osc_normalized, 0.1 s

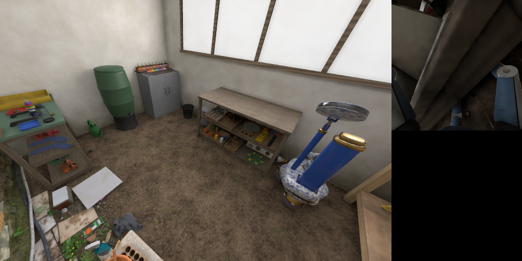R 401 397 37, -1 98 -21, 1 -21 -98, 119, tips 0 -112 126, 39 23 146, -39 23 147. Base. Camera -1522 383 1591, 61 52 -60, 68 -74 4

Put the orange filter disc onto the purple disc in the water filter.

[0.002, 0.021, -0.002, 0.000, 0.000, 0.000, -0.67, 0.000, 0.000, 0.000, 0.000, 0.000, 0.000, 0.000, 0.000, 0.000, 0.000, 0.000, 0.000]
